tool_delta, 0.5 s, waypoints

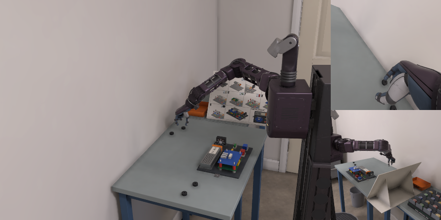R 42 902 1813, 0 100 0, -99 0 15, 23, tips 13 14 105, 13 62 105, 5 37 62, -8 34 55, -18 32 50. Base. Camera 992, -2 41 91, 100 5 0

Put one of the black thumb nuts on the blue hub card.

R395505529500499499502t500499500i500503500m500499500r500500501l500501500 B500500500
